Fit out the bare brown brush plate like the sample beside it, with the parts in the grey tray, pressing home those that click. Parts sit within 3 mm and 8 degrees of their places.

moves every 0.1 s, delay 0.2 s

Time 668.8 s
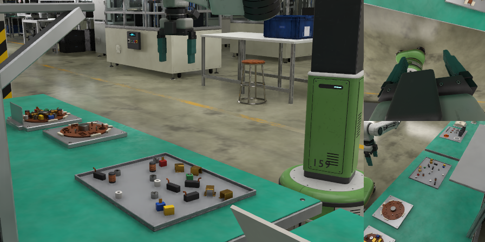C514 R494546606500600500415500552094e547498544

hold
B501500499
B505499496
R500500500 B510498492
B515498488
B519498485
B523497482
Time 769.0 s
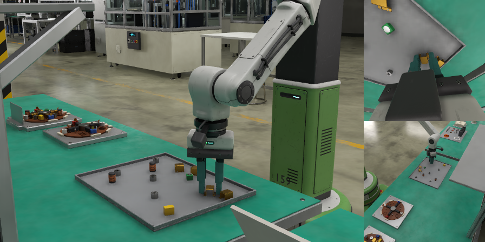C514 R512601478500600500599500485026e566488510

hold
hold
hold
hold
R500491500
R499480502
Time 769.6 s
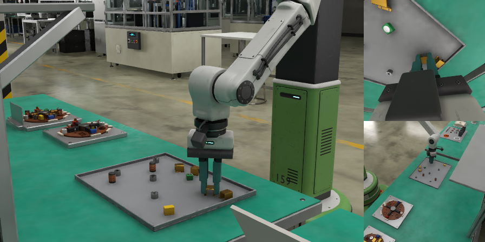C514 R512601478500600500599501485016e566488510

R493470509500498500500
R486466518500496500500e505474493
R479471529500494500500
R472481538501493499500
R468489543501492499500
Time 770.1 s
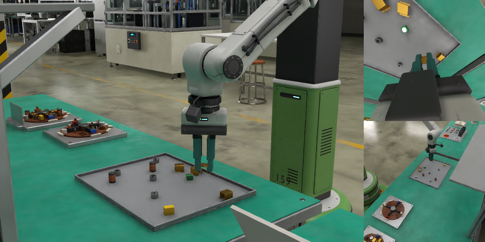C514 R508587483499600499599501489016e569480508

R467494543500491500500
R468497543500491500500
R467499544500491500500
R467500544500492500500
R467500544501492500500
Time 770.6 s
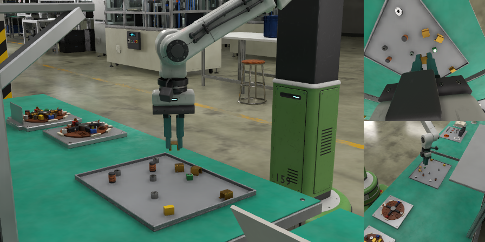C514 R491583506500600500600500505016e562480505

R467499543501491500500
R467499543500491500500
R468500543500491500500
R468500543500491500500
R467500544500492500500
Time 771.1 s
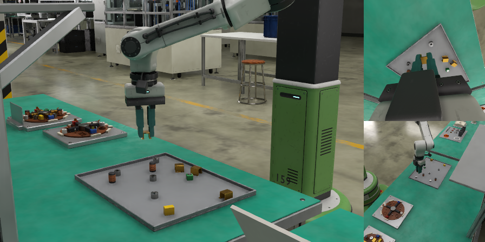C514 R472583530500600500598500521016e547492504

R467500544500492500500
R468500543500491500500
R468499543500491501500
R467499544500492501500
R467500544500492500500
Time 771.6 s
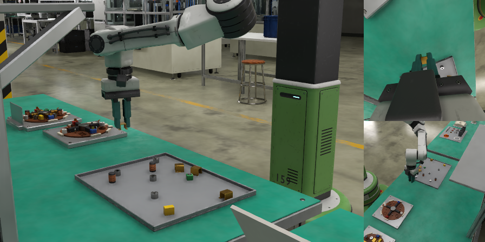C514 R455583554500600500593499537016e526506510

R468500543500491500500
R468500543500491500500
R467500543500492501500
R468502543500492501500
R472507537500493501500
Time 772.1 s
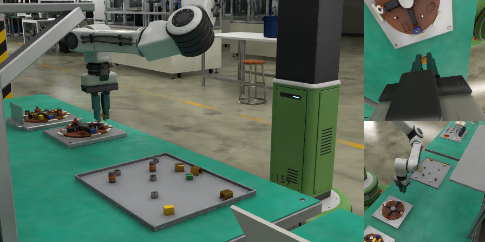C514 R437583577501600500586499551016e503518523

R478511530500494500500
R487513517
R495513506500499501500
R499508500e499500500
hold
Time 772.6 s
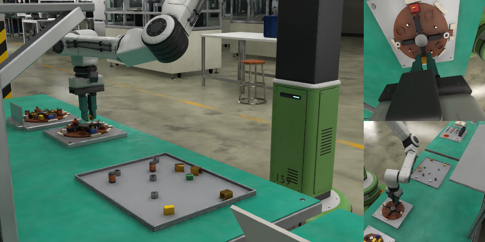C514 R425588593501600500580499560016e488523538

hold
hold
R500501500
R500503500
R500505500
R500506500
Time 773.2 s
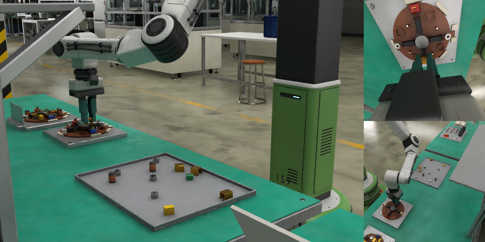C514 R425590593500600500580500560016e487523538

R500506500
R500505500
R501505500
R501505500
R500505500
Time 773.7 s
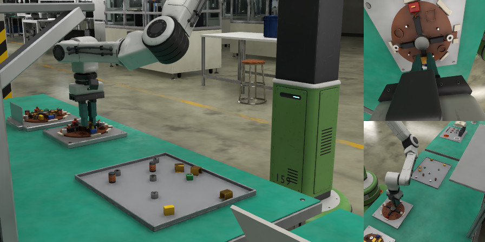C514 R425593593500600500580500560016e488524539

R500505500
R500505500
R500505500
hold
hold
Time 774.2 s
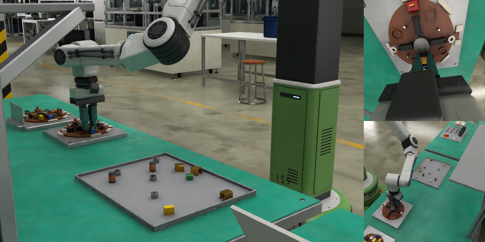C514 R425596593500600500580500560016e488524540

R500502500
R499500500
hold
R500502500
R500503500
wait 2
R500502500500501500500
R500500500
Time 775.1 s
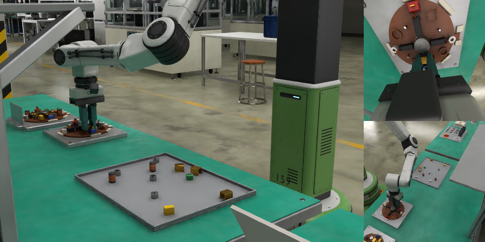C514 R425596593500600500580500560016e488524540

hold
R500502501
R500503501
hold
hold
hold
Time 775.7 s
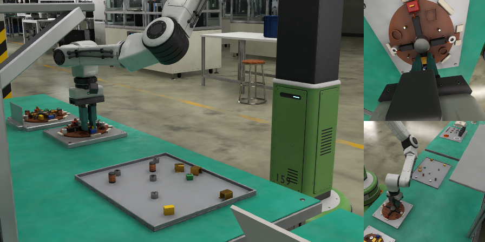C514 R425596593500600500581500559016e488524540

R501500501
hold
R500502500500499500500
R500502500
R500501500
hold
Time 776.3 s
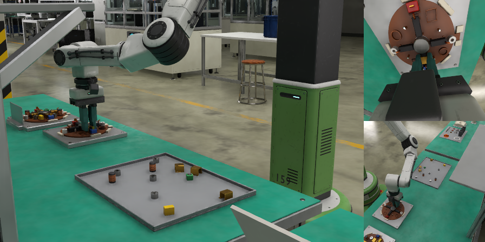C514 R425597593500600500580500560016e488525540

hold
R500505500
R500509500
R500512500
R500513500
R500514500
hold
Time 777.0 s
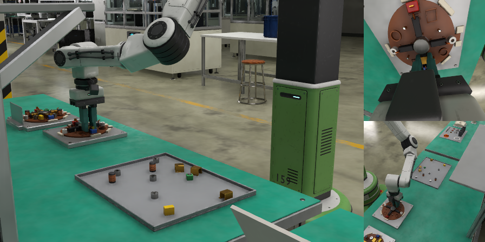C514 R425597593500600500580500560016e488525541

hold
R500507499
R500502499500500500510
R500501499500500500504
R500500500
hold
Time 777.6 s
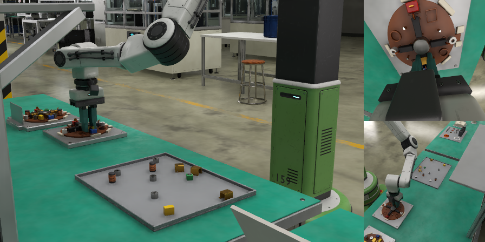C514 R425597593500600500580500560016e488525541

hold
hold
hold
hold
R500492500
R501482499
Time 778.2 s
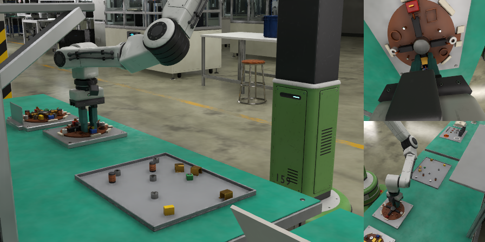C514 R425597593500600500580500560020e488525541

R507473492500499500500
R515470484500498500507
R525476474500497500500e526493473
R533486467500496500500e537493471
R536494462500495500500
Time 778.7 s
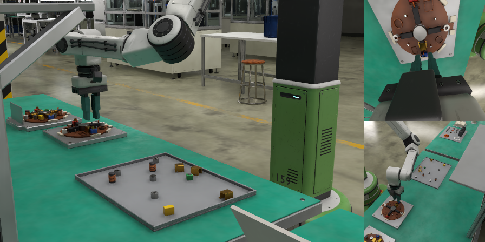C514 R429586588500600500579500561020e491523535

R536498462500495499500
R536500462500495499500
R537500462500495499500
R537500462500495500500
R537500462500496500500
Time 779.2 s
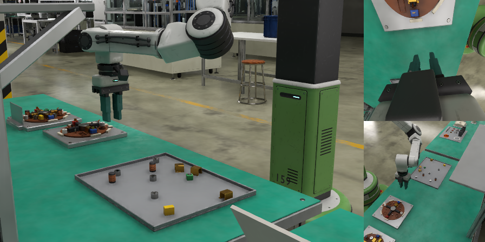C514 R449583568500600500573500568027e514519521

R536500462500496499500
R536500462500495499500
R536500462500495500500
R537500462500495500500
R537500462500495499500
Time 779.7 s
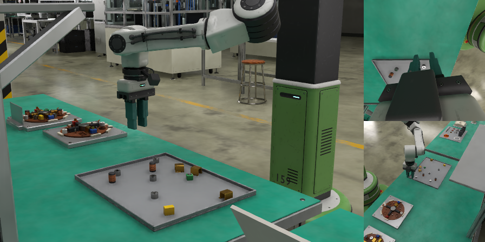C514 R469583547500600500567500575027e540509513

R536500462500495500500
R536500462500495500500
R536501462500496500500
R536503462500496500500
R535507463500495500500
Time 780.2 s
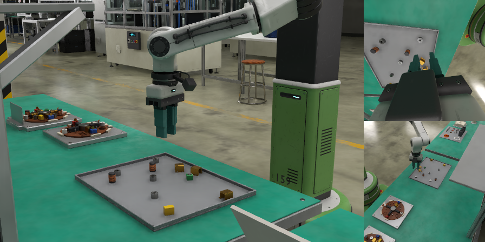C514 R489583526500600500560500580027e564496513

R530514469500496500500
R523519476500497499500
R513519487
R505515495499499500500
R501508499
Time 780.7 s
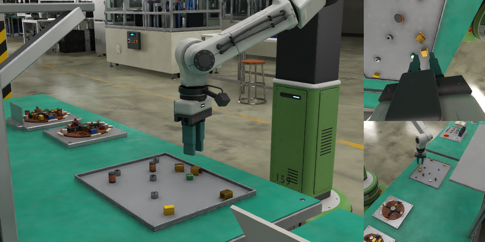C514 R505590510500600500554500584027e576490517

hold
hold
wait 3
R499500501
hold
hold
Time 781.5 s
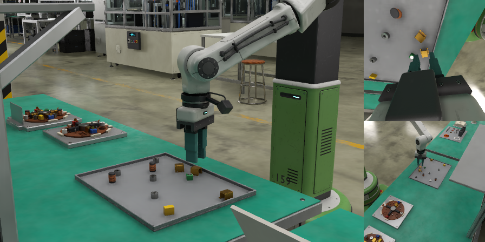C514 R505593509500600500553500585027e576492518

hold
R501504500
R501509500
R500511500
R500512500
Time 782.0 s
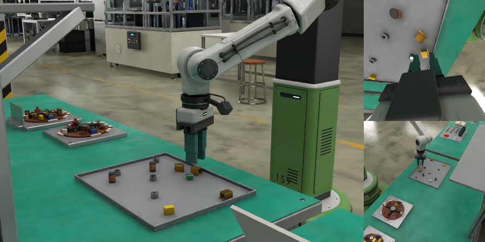C514 R505594509500600500553500585027e576493518

R500510500
R500508500
R500504500
hold
hold
